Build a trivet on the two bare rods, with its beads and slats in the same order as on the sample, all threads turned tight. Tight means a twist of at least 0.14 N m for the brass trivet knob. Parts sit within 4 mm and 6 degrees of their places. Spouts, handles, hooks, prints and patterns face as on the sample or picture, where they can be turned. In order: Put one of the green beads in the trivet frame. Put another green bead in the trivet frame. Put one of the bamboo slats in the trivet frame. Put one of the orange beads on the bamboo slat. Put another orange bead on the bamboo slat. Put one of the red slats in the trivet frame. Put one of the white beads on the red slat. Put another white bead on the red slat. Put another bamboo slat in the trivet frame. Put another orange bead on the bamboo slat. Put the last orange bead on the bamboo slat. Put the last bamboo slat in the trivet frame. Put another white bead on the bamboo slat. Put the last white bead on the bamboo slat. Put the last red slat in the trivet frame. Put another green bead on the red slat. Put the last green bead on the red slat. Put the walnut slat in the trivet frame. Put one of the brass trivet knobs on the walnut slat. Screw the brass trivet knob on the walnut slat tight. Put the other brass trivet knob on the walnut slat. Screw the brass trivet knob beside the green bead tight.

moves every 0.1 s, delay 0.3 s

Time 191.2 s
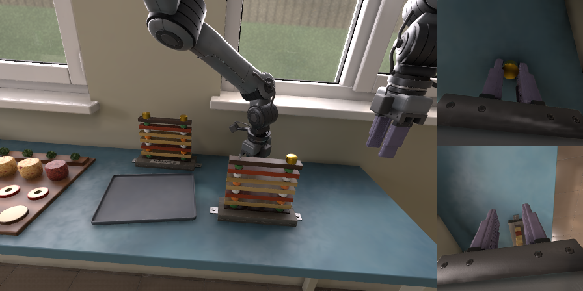C527 R594553361500600500497500400038e659450353 L535605414500599516570489571024e480494375

L500501481500500500512
L500501489
hold
hold
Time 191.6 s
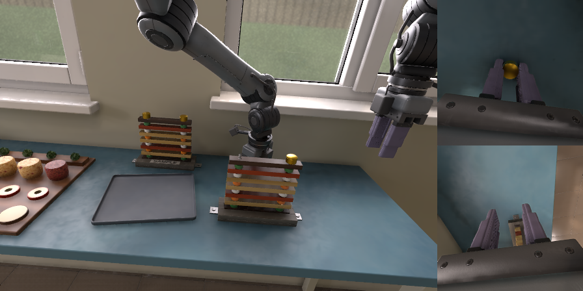C527 R594553361500600500497500400038e659450353 L535604406500599516569488571024e475495376

hold
hold
L501499500499500500500
L501496500495499500500
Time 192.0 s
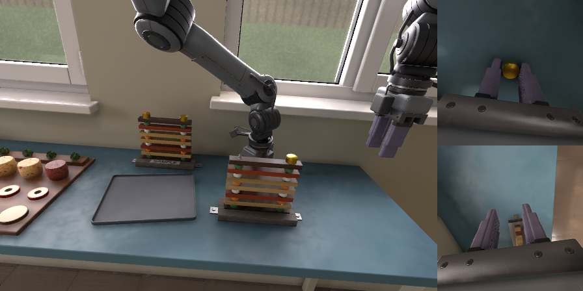C527 R594553361500600500497500400038e659450353 L535605404500599516569488571036e474495375

L500492500491499500500
L500490500490500500500
L500491500491500500500
L500495500494500500500
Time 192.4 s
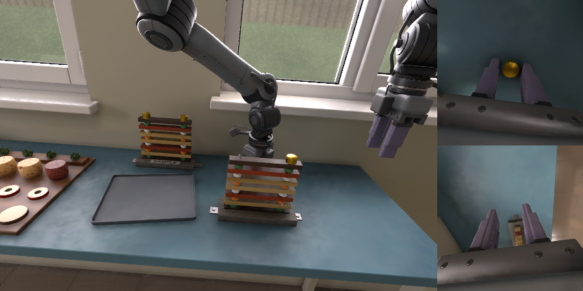C527 R594553361500600500497500400038e659450353 L535603404500599511569492572036e475495375

hold
hold
hold
L500504500
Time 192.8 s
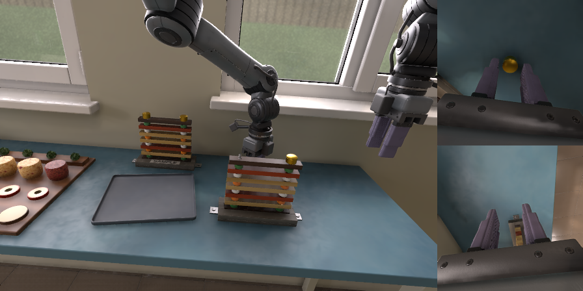C527 R594553362500600500497500400038e659450353 L535600404500600500569500572036e478493377

L501508500
L501510500
L500509501
R500500500 L499507501
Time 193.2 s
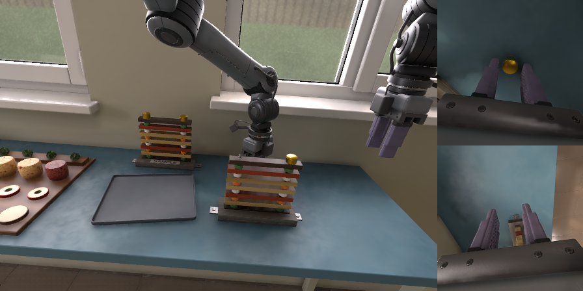C527 R594553362500600500497500400038e659450353 L535602404500600500569500572036e479493376

L500505500
hold
hold
L500500500500500500464
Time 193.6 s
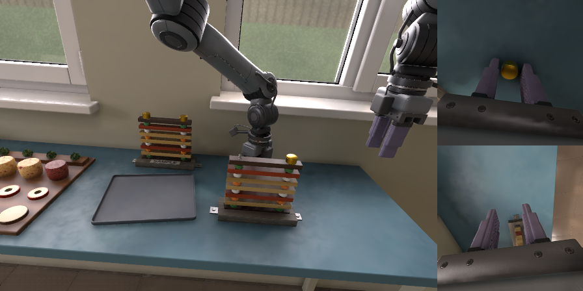C527 R594553361500600500497500400038e659450353 L535605405500600500569500572036e481495375

hold
hold
hold
hold
hold
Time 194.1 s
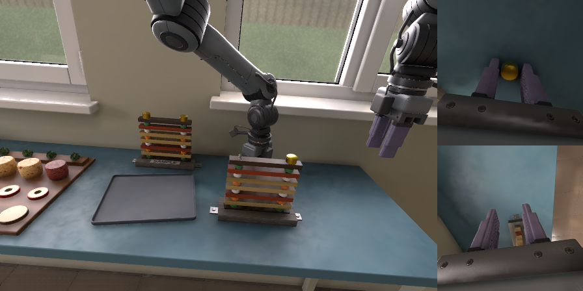C527 R594553361500600500497500400038e659450353 L535606405500600500569500572032e482495375

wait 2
L499489498
L498479496500498500500
L497476494500491500500
L496477491500485500500
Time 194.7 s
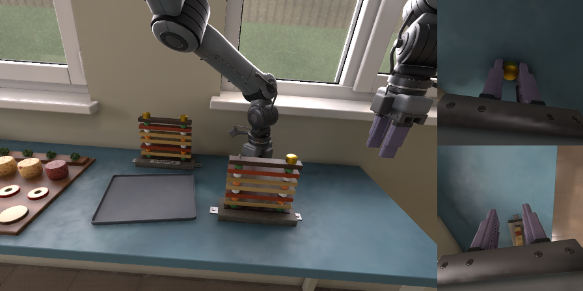C527 R594553361500600500497500400038e659450353 L535605404500600500569500572024e482495375

L496478488500482500500
L495479488500482500500
L495480487500482500500
L495480487499482500500
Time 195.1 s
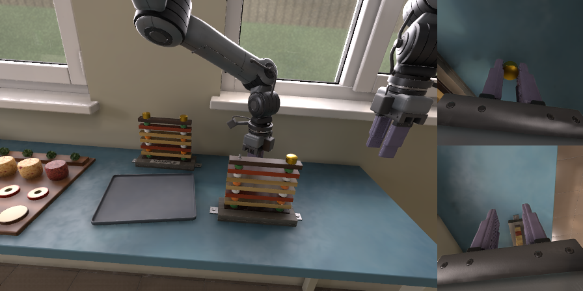C527 R594553361500600500497500400038e659450353 L534595401500600500557500582024e473493377

L495480487499482500500e487494502
L494480487500482500500e488489506
L494480487500482500500e488488507
L494481485499482500500e490489506
